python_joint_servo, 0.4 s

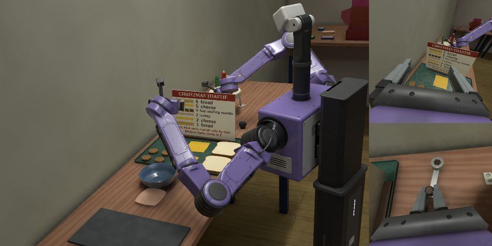R joints 134 24 43 108 73 35 56, 589 -49 40, 60 29 -75, 43 -90 0, 18. L joints 145 107 71 123 112 69 -55, 429 304 265, 60 -75 -27, -80 -59 -13, 94. Torso joints 607. Base. Camera -663 1327 844, 64 -65 -41, -73 -67 -9
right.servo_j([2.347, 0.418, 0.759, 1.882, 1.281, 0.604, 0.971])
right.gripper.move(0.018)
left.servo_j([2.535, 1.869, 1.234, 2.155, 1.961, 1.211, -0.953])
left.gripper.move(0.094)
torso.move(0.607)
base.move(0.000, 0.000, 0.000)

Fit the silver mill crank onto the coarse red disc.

right.servo_j([2.491, 0.369, 0.788, 1.867, 1.364, 0.832, 1.049])
right.gripper.move(0.000)
